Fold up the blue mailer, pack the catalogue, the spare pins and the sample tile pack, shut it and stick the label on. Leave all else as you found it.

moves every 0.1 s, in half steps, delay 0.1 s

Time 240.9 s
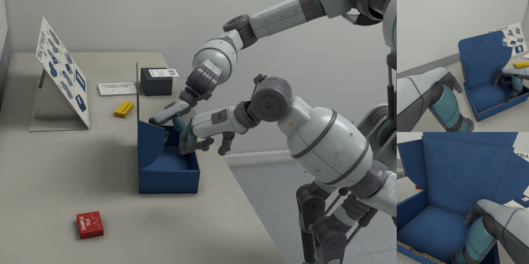C530 R493687536505592462401499485051t525508653i524605654m509554592e555627670 L520650483496594534599500512051t521491653i521393655m509446593e646650438

hold
hold
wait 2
L492504500
hold
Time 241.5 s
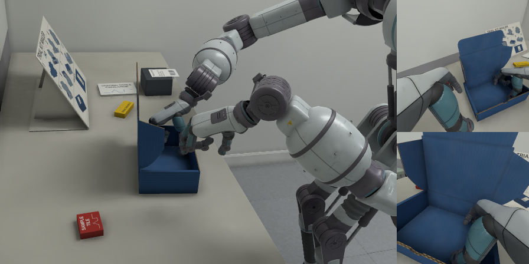C530 R493687536505592462401499485051t525508653i524605654m509554592e555627670 L520650483496594534599499512051t521491653i521393655m509446593e646650438

hold
R494502498501500498500
R496484499504502495500t496502501
R498460499t497499500i498502500e485474502
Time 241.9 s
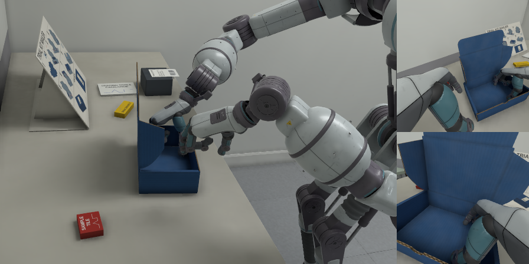C530 R492686536506592462401500485050t522510653i522606654m509554592e555627670 L519651483497594534599499512051t521491653i521393655m509446593e645650438

R504426501t499497500i500503500m500500501e479458506
R506404508502502499500i500503500e479452513
R503410532503510497500t500498500e489458524
R502432563506518495500e500464540 L500506500500500500500
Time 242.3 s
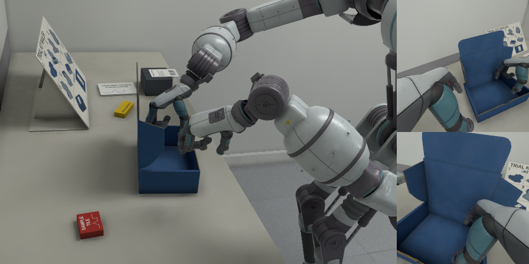C530 R493668538506593463401501488054t521507653i521609654m509554593e551619672 L519650483496594534599500512051t521491653i521393655m509446593e645650438

R499464592508526494500e515474555
R503484607510530495500e522480559 L500506500
R503492614510532495500e528482559 L502504501
R504494612511534493500e529482557
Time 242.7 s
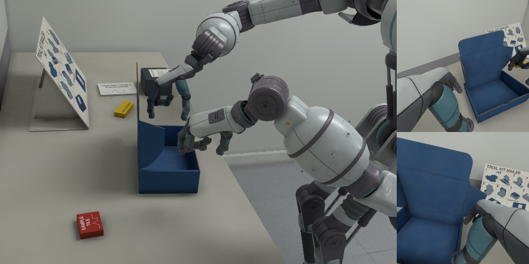C530 R493662558501595468400504509055t521506653i521609654m509554593e555614684 L519650483496594534599499512051t521491653i521393655m509446593e645650438

R500494611512534493500e526480552
R495500611512534493500e525482547
R483502610512534493500e523482542
R471502608512536493500e517482534
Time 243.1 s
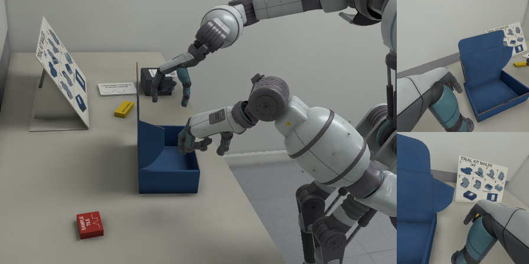C530 R491660581498597474406507532055t521506653i521609654m509554593e561610695 L519650483496594534599500512051t521491653i521393655m509446593e646650438

R458506604512536495500e509484524
R449510599512536495500e504486514
R436510593512534495500
R430512587512534495500
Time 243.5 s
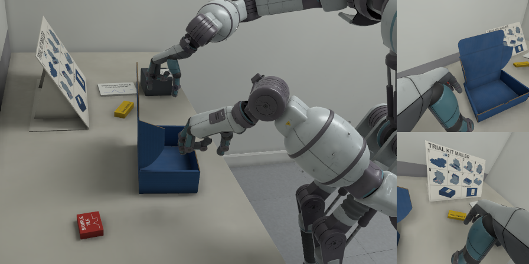C530 R481661601496598481417507555055t521506653i521609654m509554593e562607698 L519650483496594534599500512051t521491653i521393655m509446593e645650438

R428516585512534495500
R426516584512534495500e482494484
R424512586512534495500e479490481
R424512586512534495500e478492477
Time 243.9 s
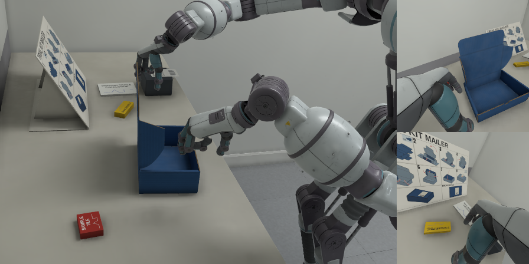C530 R468663617497599488430506571055t521506653i521609654m509554593e560606696 L519651483496594534599499512051t521491653i521393655m509446593e645650438

R424514584511532497500e477496472
R424514584511532497500e474496467
R424514584511534497500e470496462
R424512584511534497500e466494454
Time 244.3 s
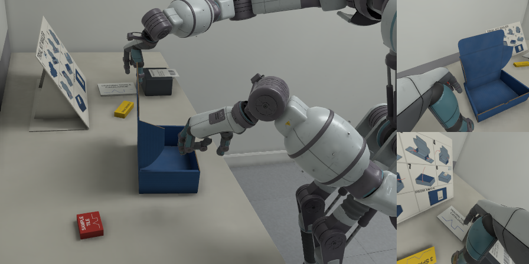C530 R451666636499600496451503587055t521506653i521609654m509554593e554605689 L519651483496594534599499512051t521491653i521393655m509446593e646650438

R424514584513534498500e464494447
R430512579513530498500e462492445
R455508551509520499500
hold
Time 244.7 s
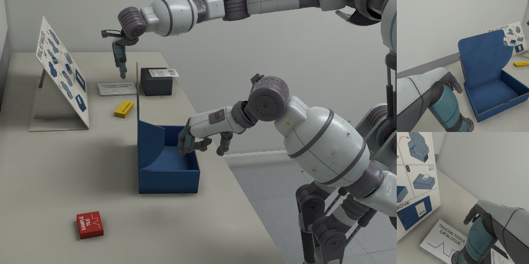C530 R438668651502600503469498595055t521506653i521609654m509554593e547603679 L519651483497594534599499512051t521491653i521393655m509446593e646650438

hold
hold
hold
hold
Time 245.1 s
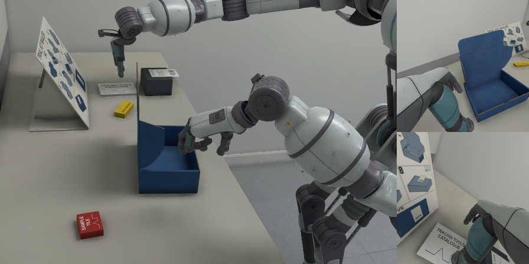C530 R438668651501600503470497595055t521506653i521609654m509554593e547603679 L519651483496594534599499512051t521491653i521393655m509446593e646650438

R499502502
R501500502
hold
R502500501
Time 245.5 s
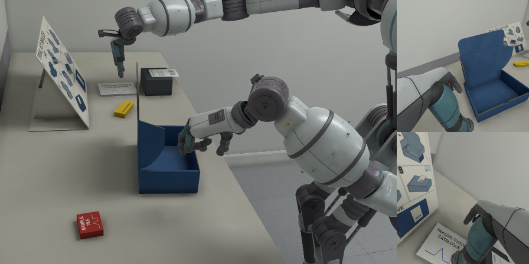C530 R438668652501600504470497595055t521506653i521609654m509554593e547603679 L519651483497594534599499512051t521491653i521393655m509446593e646650438

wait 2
Ri500501500
Rt500496501i501505501m499501509
Rt500489501i504508501m498513536
Rt500486500i507516500m497546557
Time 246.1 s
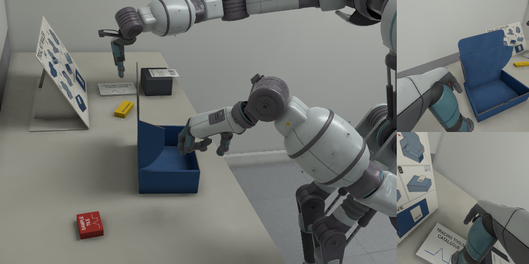C530 R438668652501600504470497595059t521504654i522613655m508554598e547603679 L519651483497594534599499512051t521491653i521393655m509446593e646650438

Rt500485498i507515498m498572549
Rt500490498m499564526
Rm500530504
Rm500512500
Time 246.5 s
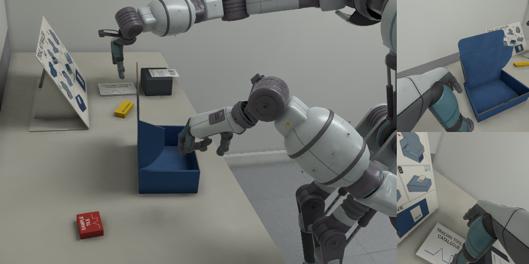C530 R438668652501600504470497595117t521487652i529625655m506624655e547603679 L519651483497594534599499512051t521491653i521393655m509446593e646650438

hold
R499514496499500502500
R496548486497498503500
R495580482497498503500
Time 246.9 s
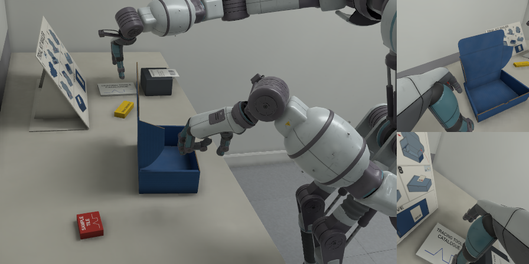C530 R438670651500600503470497595119t521486652i529624655m506630655e547605678 L519651483497594534599499512051t521491653i521393655m509446593e646650438

R496588486
R498568493e501524482
R501536498e500508492
hold
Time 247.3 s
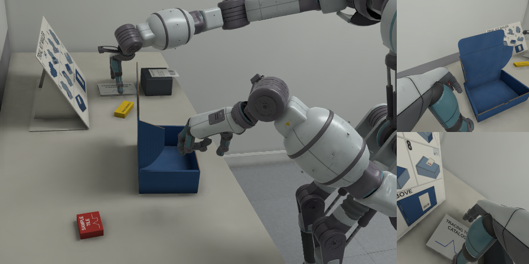C530 R437685649500600502469498595119t521486652i529624655m506630655e547610674 L519651483497594534599499512051t521491653i521393655m509446593e645650438

hold
hold
hold
hold
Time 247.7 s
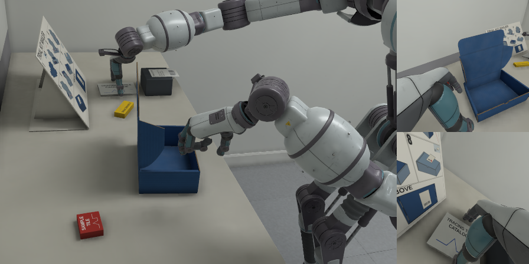C530 R438685649499600502469498595119t521486652i529624655m506630655e548610674 L519651483497594534599499512051t521491653i521393655m509446593e646650438

hold
R500498500
hold
hold
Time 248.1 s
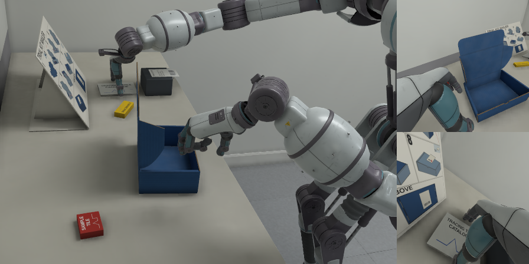C530 R437685649499600502469498595119t521486652i529624655m506630655e548610674 L519651483497594534599499512051t521491653i521393655m509446593e646650438

hold
R500502500
R500506500
R500510500
R500512500
R500512500
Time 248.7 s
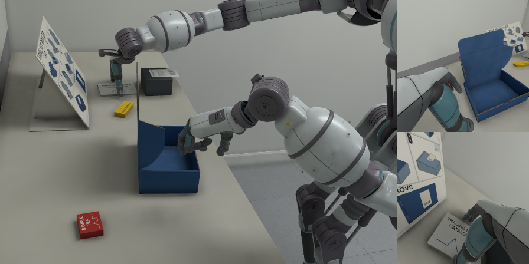C530 R437687649499600502469498595119t521486652i529624655m506630655e548611674 L519651483497594534599499512051t521491653i521393655m509446593e646650438

R500512500
R500514500
R500500500
hold
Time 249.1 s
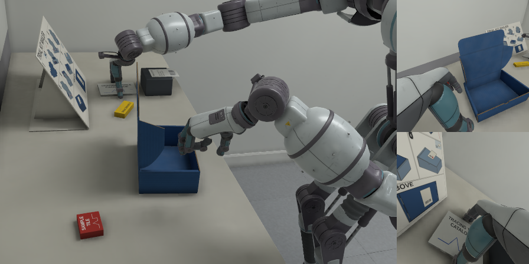C530 R437688649499600502469497595119t521486652i529624655m506630655e548611673 L519651483496594534599499512051t521491653i521393655m509446593e646650438

hold
hold
hold
hold
Ri501504499
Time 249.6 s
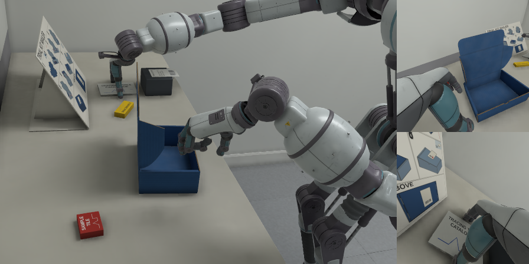C530 R437688649499600502469498595119t521486652i529624655m506631655e548611673 L519651483497594534599499512051t521491653i521393655m509446593e646650438

Rt500504501i501500499m500496499
Rt500507502i500496500m500492500
Rt500510501i500492500m500490500
R500504500t500512501i500491500m500489500
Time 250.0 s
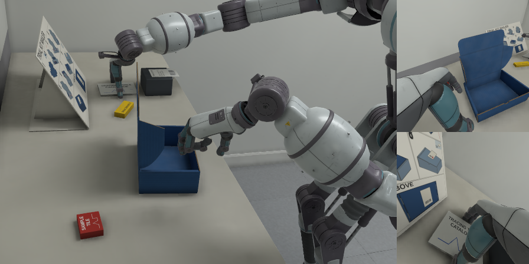C530 R437688649499600502469498595110t521491653i530621655m506623655e548611673 L519651483497594534599499512051t521491653i521393655m509446593e646650438

Rt500512500i500497500m500489500
R500508500t500512500i500504500m500489500
R499512502t500507501i500497500m500500501
R501516502t501516503i500489501m500497500
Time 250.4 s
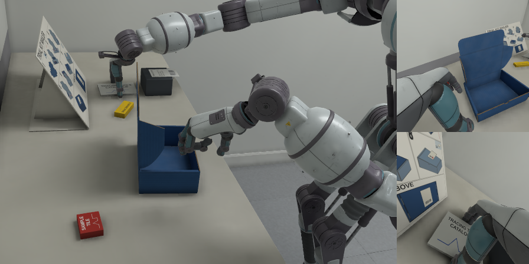C530 R437688648499600501469498595102t521496652i530620655m505617654e548611673 L519651483496594534599499512051t521491653i521393655m509446593e646650438

R501518502t501525503i500482501m500493500
R502520501t501528502m500492500
R500522500t501529501i499484501m500491500
Rt501528501
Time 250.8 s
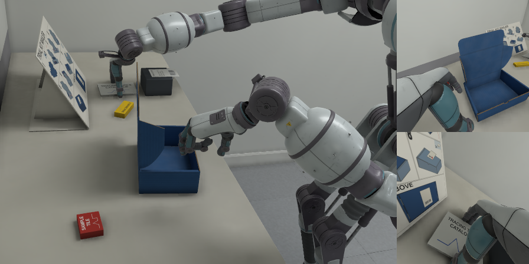C530 R437688649499600501469499595099t521497653i530616655m506617654e548612673 L519651483496594534599499512051t521491653i521393655m509446593e646650438

Ri499484501
hold
hold
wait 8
R499498502t501525501i500485501m501492500
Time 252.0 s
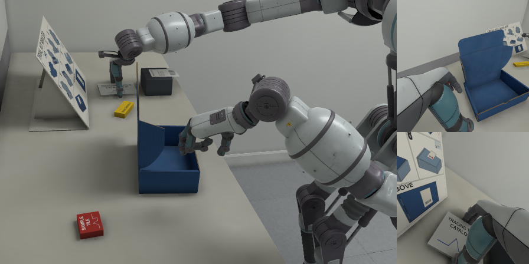C530 R437688649499600501469499595099t521497653i530616655m505617654e548612673 L519651483496594534599499512051t521491653i521393655m509446593e646650438

R502490501t501522502i500487501m501494501
R499476502t501518502i500489501
R499462502t501515501i500491500m500495500
R500430500t500512501i499491501
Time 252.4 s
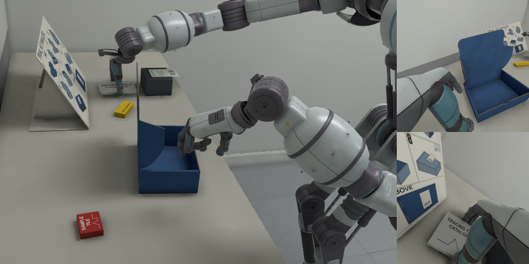C530 R437683649499600502469498595096t521500654i530616655m506616655e548610675 L519651483497594534599499512051t521491653i521393655m509446593e645650438

R504404495500498500500t500511501i499492501m500496500e496460526
R515396484500488500500t500511501e502456540
R532408470501474498500i500492501m500497500e514464550
R553440449499458498500t500510501e528478559
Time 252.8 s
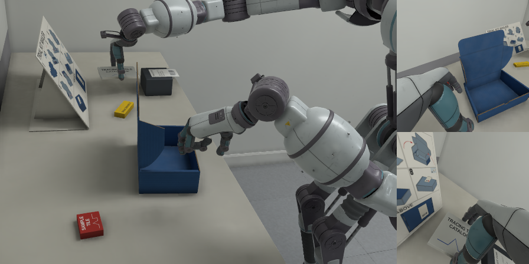C530 R440664646498600502461497592097t521498654i530616655m506617655e549603683 L519651483497594534599499512051t521491653i521393655m509446593e646650438

R568468435499446498500i500493501e537488564
R579492426499440498500e542496563
R582498424499438498500e541496558
R580498424499438498500e539494551
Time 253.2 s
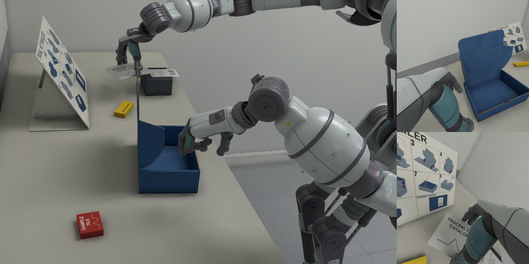C530 R455659632498600502428497570098t521498654i530616655m506617655e557601695 L519651483497594534599499512051t521491653i521393655m509446593e646650438

R580498424497438497500e535492544
R582500423497438495500e531492541
R582498423497436497500e529492536
R580498422497436497500e526492531
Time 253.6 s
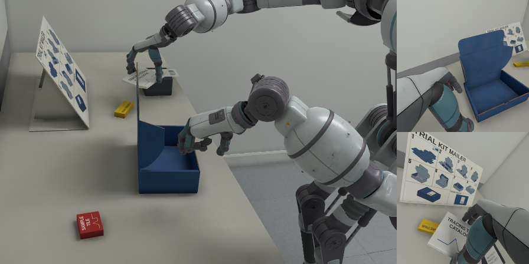C530 R471658616498600502406497533098t521498654i530616655m506617655e563599703 L519651483497594534599499512051t521491653i521393655m509446593e646650438

R578500423499438498500e522492525
R571500419497438497500e514494515
R565500415497438497500e506496508
R555500410497436497500e495496496
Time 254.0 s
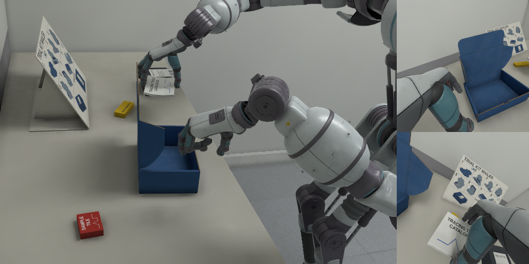C530 R485658600498600501401498490098t521498654i530616655m506617655e566598706 L519651483496594534599499512051t521491653i521393655m509446593e646650438

R545502407499436498500e484498485
R532502401499436498500e473500473
R523502396497438497500e464500460
R514504391497438497500e457500449
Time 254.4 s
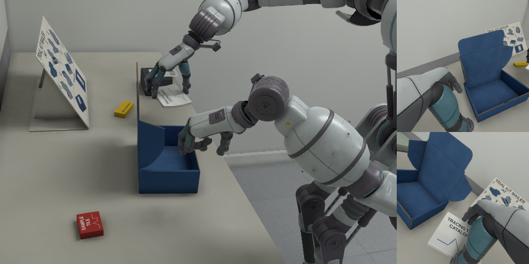C530 R493659581499600501414499448098t521498654i530616655m506617655e560598701 L519651483497594534599499512051t521491653i521393655m509446593e645650438

R508502390497438497500e451496441
R508506390499438498500e448498432
R507504389499438498500e446498425
R507502389496436499500e446496417
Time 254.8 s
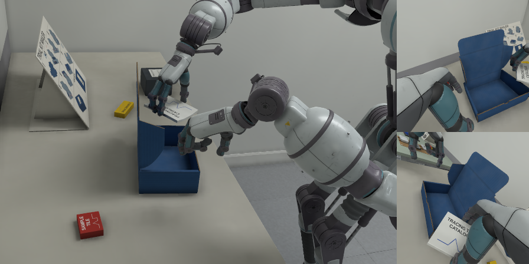C530 R495659559500600501444501417098t521498654i530616655m506617655e550597687 L519651483497594534599499512051t521491653i521393655m509446593e645650438

R507502389496436499500
R507502389498438499500
R507502387499438498500
R507502389499438498500
